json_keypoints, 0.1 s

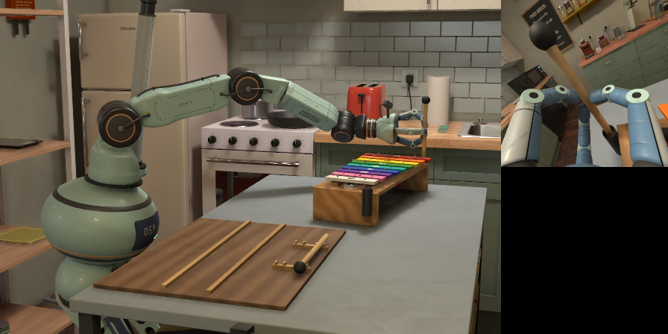R 791 386 181, 100 2 -1, 1 -52 -86, 15, tips 0 -15 132, 14 9 132, -12 7 132. Base. Camera 995 -1841 483, -32 93 -19, 95 32 -1
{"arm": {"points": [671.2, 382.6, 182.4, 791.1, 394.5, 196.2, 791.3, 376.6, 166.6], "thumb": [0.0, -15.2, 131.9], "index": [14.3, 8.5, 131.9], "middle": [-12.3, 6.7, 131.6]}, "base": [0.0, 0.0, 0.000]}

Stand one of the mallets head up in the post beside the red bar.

{"arm": {"points": [671.3, 382.8, 182.0, 791.1, 394.3, 195.2, 791.3, 377.1, 166.7], "thumb": [0.0, -14.1, 132.1], "index": [13.3, 8.5, 131.9], "middle": [-12.3, 7.7, 131.6]}, "base": [0.0, -0.2, 0.000]}
